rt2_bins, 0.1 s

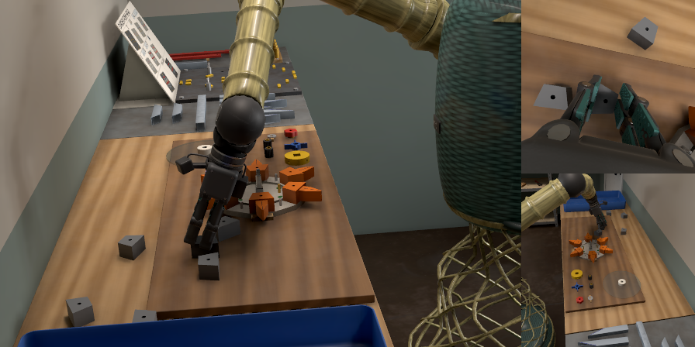R 702 327 62, 38 -2 -92, -6 -100 0, 34. Camera 558 1701 704, 2 -93 -36, -100 0 -6

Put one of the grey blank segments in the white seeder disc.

0 128 128 130 128 128 128 255
